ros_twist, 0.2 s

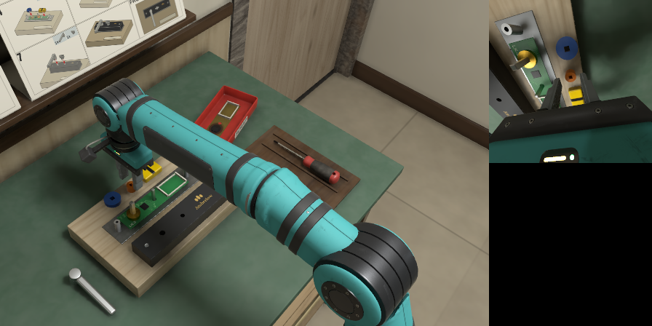R 885 26 84, 0 0 -100, 100 7 0, 36. Base. Camera 250 427 992, 41 -52 -75, -72 -69 8

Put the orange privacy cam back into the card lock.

twist: {linear: {x: 0.001, y: -0.003, z: -0.065}, angular: {x: 0.00, y: 0.00, z: 0.00}}
gripper: {position: 0.036}
cmd_vel: {linear: {x: 0.000, y: 0.000}, angular: {z: 0.00}}
